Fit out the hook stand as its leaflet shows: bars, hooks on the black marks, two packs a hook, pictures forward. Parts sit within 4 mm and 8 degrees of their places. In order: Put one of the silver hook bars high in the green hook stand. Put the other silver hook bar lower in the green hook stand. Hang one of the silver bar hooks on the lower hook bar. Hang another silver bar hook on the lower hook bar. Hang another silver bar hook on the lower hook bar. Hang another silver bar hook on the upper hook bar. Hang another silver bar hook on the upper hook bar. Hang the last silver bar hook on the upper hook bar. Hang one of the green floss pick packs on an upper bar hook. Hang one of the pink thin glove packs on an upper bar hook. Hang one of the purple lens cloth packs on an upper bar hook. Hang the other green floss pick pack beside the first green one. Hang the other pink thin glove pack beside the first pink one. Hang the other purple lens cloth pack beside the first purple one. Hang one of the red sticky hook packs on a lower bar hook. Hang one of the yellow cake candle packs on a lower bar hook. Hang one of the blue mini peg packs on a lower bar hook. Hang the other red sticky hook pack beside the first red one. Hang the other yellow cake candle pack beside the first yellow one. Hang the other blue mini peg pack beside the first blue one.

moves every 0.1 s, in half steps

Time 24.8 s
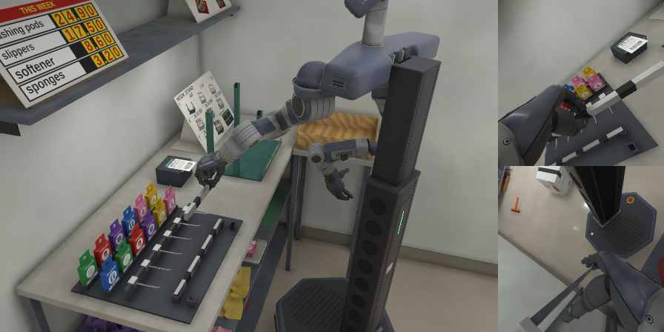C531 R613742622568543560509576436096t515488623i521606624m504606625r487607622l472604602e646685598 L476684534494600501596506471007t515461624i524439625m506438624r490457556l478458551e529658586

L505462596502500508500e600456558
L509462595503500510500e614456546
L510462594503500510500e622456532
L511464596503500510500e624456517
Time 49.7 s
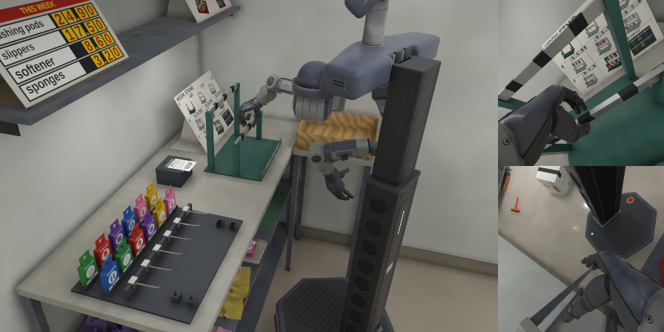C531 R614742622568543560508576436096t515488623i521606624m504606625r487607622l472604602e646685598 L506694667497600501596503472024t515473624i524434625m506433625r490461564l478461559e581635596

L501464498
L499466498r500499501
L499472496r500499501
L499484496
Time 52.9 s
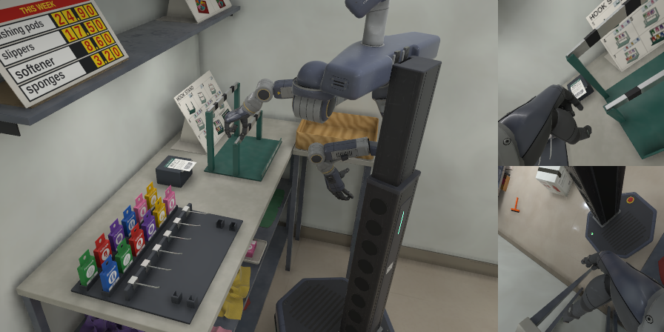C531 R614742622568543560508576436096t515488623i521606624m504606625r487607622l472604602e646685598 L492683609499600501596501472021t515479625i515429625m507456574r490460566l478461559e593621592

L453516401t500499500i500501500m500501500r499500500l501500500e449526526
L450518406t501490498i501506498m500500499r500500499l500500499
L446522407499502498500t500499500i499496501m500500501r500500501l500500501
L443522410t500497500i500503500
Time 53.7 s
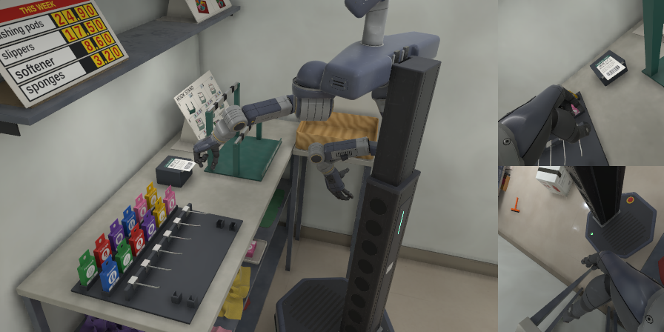C531 R613742622568543560508576436096t515488623i521606624m504606625r487607622l472604602e646685598 L466693569500600501596500471016t515475624i515431625m507456574r490460566l479461560e555641600

L439538419498500501500e396544474
L442544420e406544467
L450552428e419540459
L459560440
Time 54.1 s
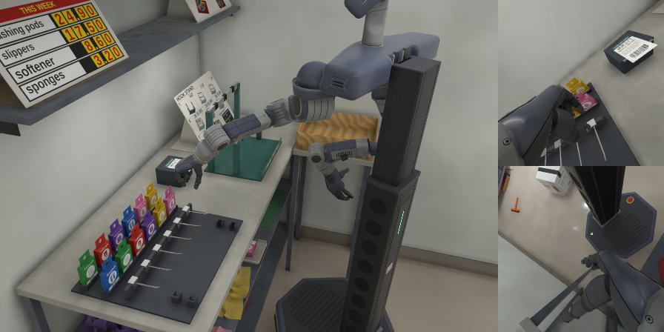C531 R613742622568543560508576436096t515488623i521606624m504606625r487607622l472604602e646685598 L453703552500600500596500471017t515476624i515431625m507456574r490460566l479461560e533650592

L472558458
L486550479
L496534493
hold
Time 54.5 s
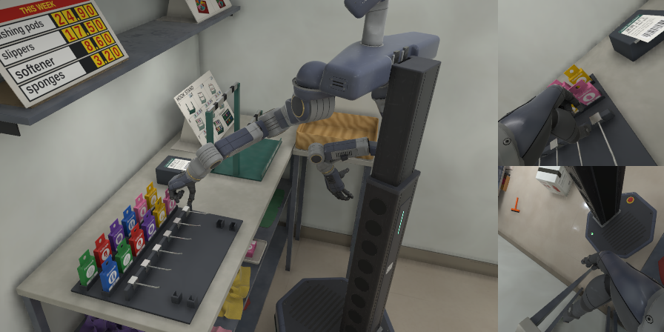C531 R613742622568543560508576436096t515488623i521606624m504606625r487607622l472604602e646685598 L449714546500600500596500471017t515476624i515431625m507456574r490460566l479461560e529656587

L502500499500500500500
hold
hold
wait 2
L502500501
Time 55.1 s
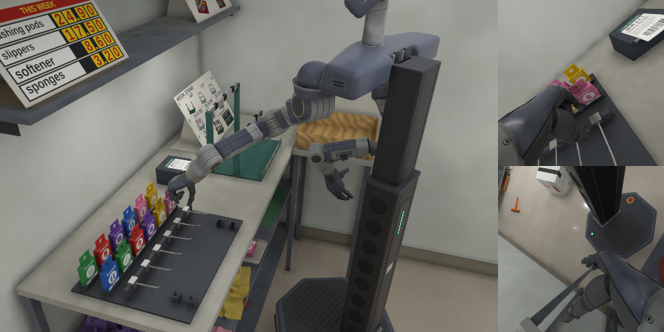C531 R613742622568543560508576436096t515488623i521606624m504606625r487607622l472604602e646685598 L449714546500600500596500471017t515476624i515431625m507456574r490460566l479461560e528656586

hold
hold
L504498499
hold
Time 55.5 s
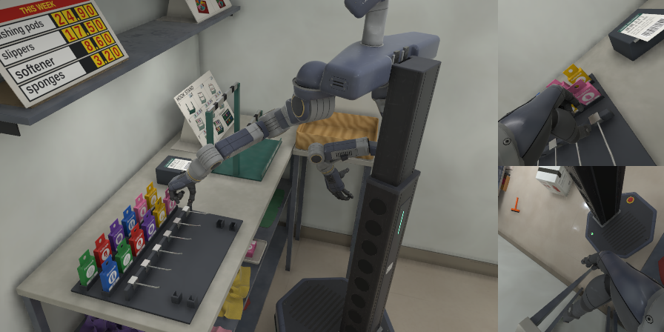C531 R613742622568543560508576436096t515488623i521606624m504606625r487607622l472604602e646685598 L449715546500600500596500471017t515476624i515431625m507456574r490460566l479461560e529657587

L502500499
L502508499
L502518499500498500500
L502526499e501504498
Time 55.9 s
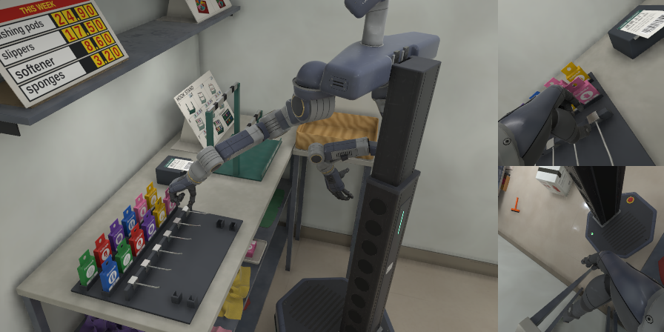C531 R613742622568543560508576436096t515488623i521606624m504606625r487607622l472604602e646685598 L449717546500600500596500472017t515476624i515431625m507456574r490460566l479461560e529657586

L504530499e501506498
L504528499e503508495
L502524501
L502514499
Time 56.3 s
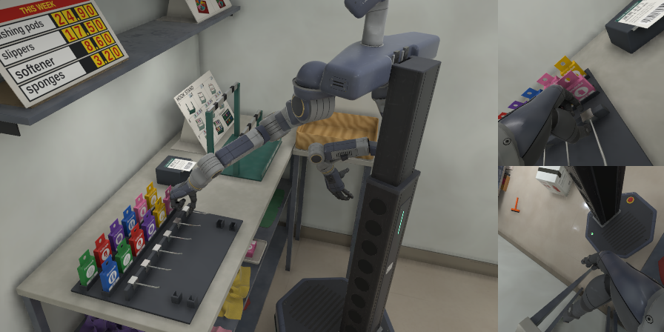C531 R613742622568543560508576436096t515488623i521606624m504606625r487607622l472604602e646685598 L449723546500600500596500472017t515476624i515431625m507456574r490460566l479461560e530659585

hold
hold
Lt500496500i500503500
Lt500495500i500504500
Lt500495500i500505500
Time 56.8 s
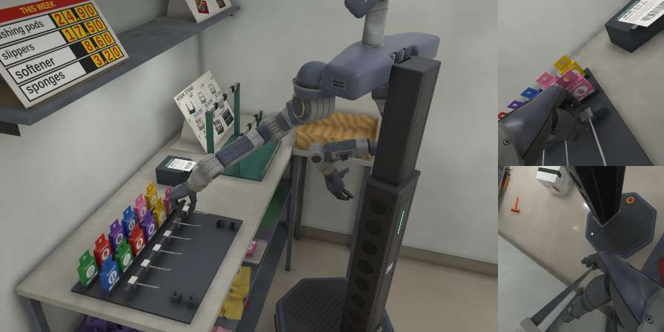C531 R613742622568543560508576436096t515488623i521606624m504606625r487607622l472604602e646685598 L450724546500600500596500472013t515473624i515433625m507456574r490460566l479461560e530659585

Lt500495500i500505500
Lt500496500i500505500
Lt500496500i500505500
Lt500499500i500501500
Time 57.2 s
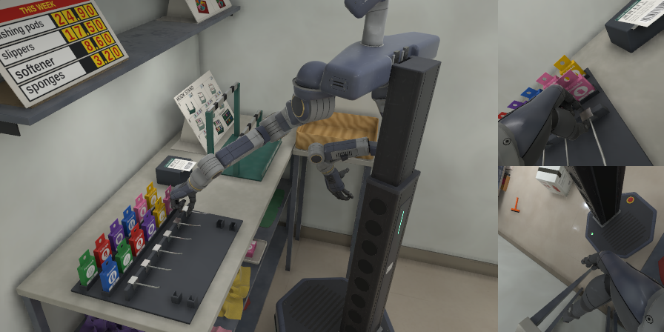C531 R613742622568543560508576436096t515488623i521606624m504606625r487607622l472604602e646685598 L449724546500600500596500472007t515469625i515437626m507456574r490460566l479461560e530659585

Lt500493498i501508498m500500499r500500499l500500499
Lt501485495i502515495m500500497r500500497l501500497
Lt502480493i503520492
Lt502482493m500500497r500500497l501499497
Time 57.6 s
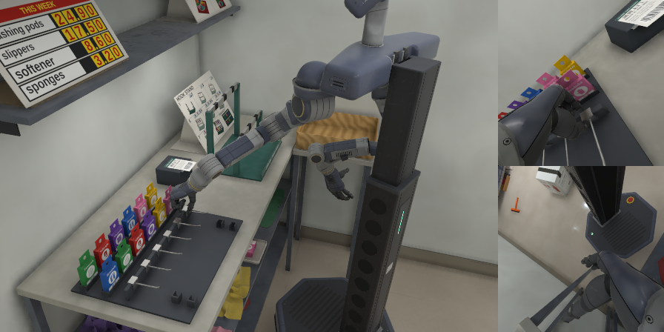C531 R613742622568543560508576436096t515488623i521606624m504606625r487607622l472604602e646685598 L449724546500600500596500472005t515467624i515439625m507456572r490460564l479461557e530659585

Lt502480493i504520492m500500497r500500497l501500497
Lm500500497l500500498
Lm500500497r500500497l500500498
hold
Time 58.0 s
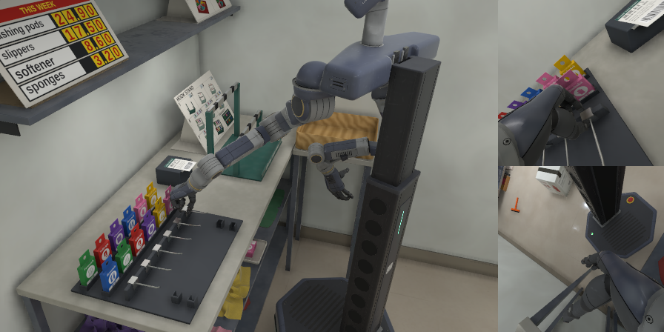C531 R613742622568543560508576436096t515488623i521606624m504606625r487607622l472604602e646685598 L449724546500600500596500472004t515467624i517439625m507456569r490460561l479461555e530659585

L502496499t502481493m500500497r500499497l500499498
L502482499
L502466499m500500497r500499498l500499498
L503452503
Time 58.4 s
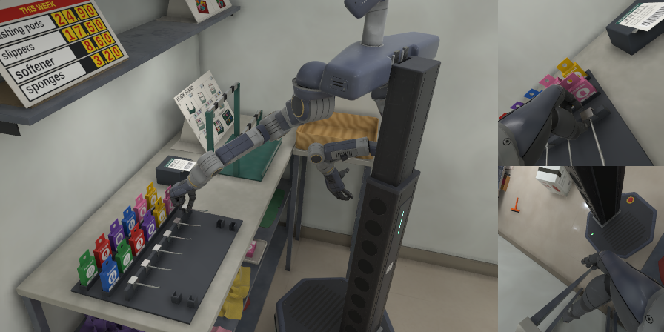C531 R613742622568543560508576436096t515488623i521606624m504606625r487607622l472604602e646685598 L449721546500600500596500472004t516467624i517439625m507456565r490459558l479460552e530658586

L506442507m500499498r499499499l500499499e496474518
L512434522e509466527
L520430538e525462533
L528426552t503481493r500499499e539456537
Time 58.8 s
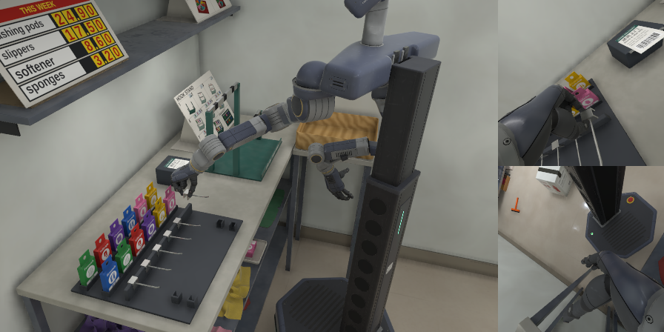C531 R613742622568543560509576436096t515488623i521606624m504606625r487607622l472604602e646685598 L452706551500600500596500472005t515467624i517439625m507455563r490458557l478459551e533651591

L532422558e548452539
L535424563e555450535
L536428567e562450531
L540436572499500498500e569448525
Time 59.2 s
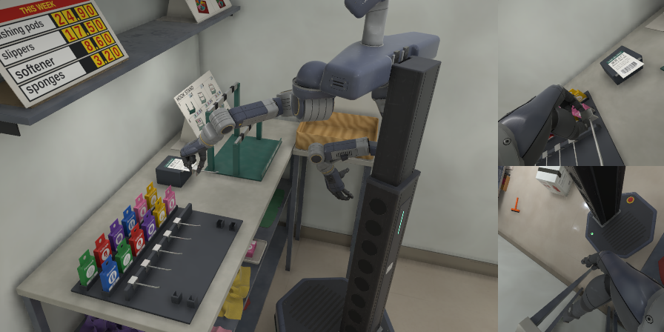C531 R613742622568543560508576436096t515488623i521606624m504606625r487607622l472604602e646685598 L459690566500600500596500472005t516467624i517439625m507455563r490458556l478459551e545640599

L543446578
L544458581499500498500
L547470585
L548480589499500498500e583472493
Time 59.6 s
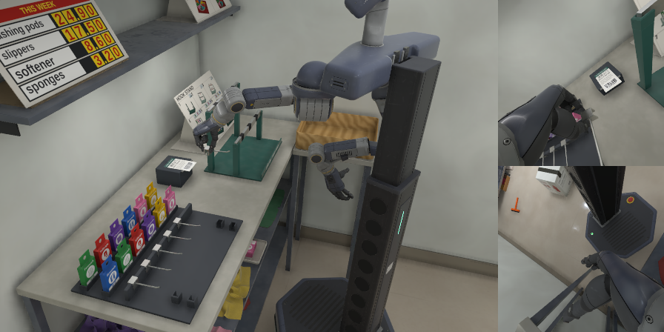C531 R614742622568543560508576436096t515488623i521606624m504606625r487607622l472604602e646685598 L469680584501600499596499472005t516467624i517439625m507455563r490458556l478459551e564632601

L549490591e577474488
L549498592501502498500e568484484
L549504591e557494481
L547508591499500498500e549498481
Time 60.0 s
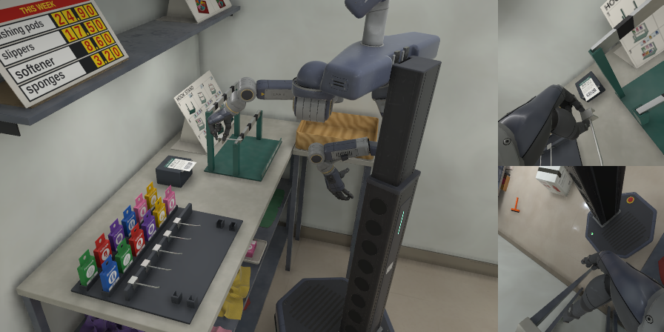C531 R614742622568543560508576436096t515488623i521606624m504606625r487607622l472604602e646685598 L480679605503600499596497471005t516467624i517439625m507455563r490458556l478459551e580628598

L547512591t504481493e541496483
L547512591
L548514589
L544514581
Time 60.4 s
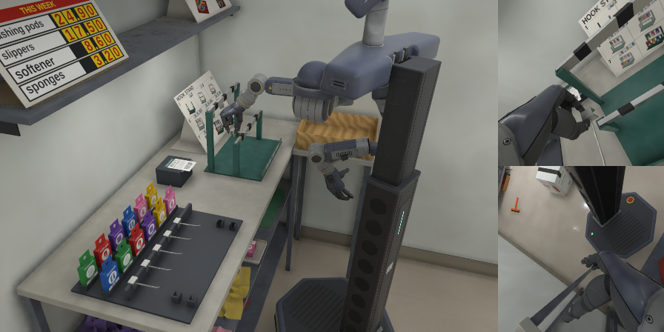C531 R614742622568543560508576436096t515488623i521606624m504606625r487607622l472604602e646685598 L491683626503600498596496471005t517467624i517439625m507455563r490458556l478459551e588629594

L538514573e507508494
L527512557502500499500e501504498
L520510538e499506498
L511506518e498504501
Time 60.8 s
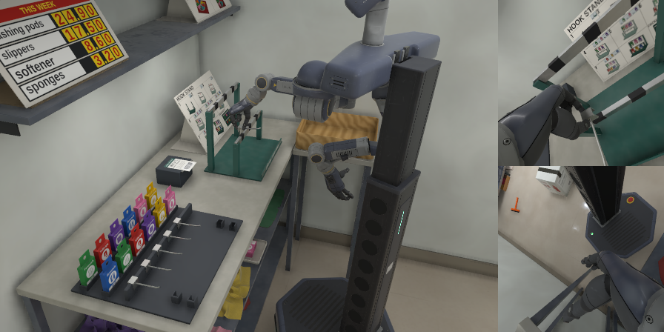C531 R614742622568543560508576435096t515488623i521606624m504606625r487607622l472604602e646685598 L497685638503600499596497472005t517467624i517439625m507455563r490458556l478459551e589631593

hold
hold
hold
hold
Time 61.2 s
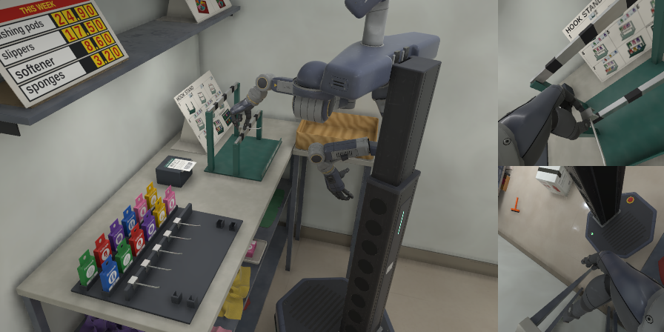C531 R614742622568543560508576436096t515488623i521606624m504606625r487607622l472604602e646685598 L498686640503600499596496472005t517467624i517439625m507455563r490458556l478459551e589631593

hold
L499500496
L498500494
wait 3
L501500498
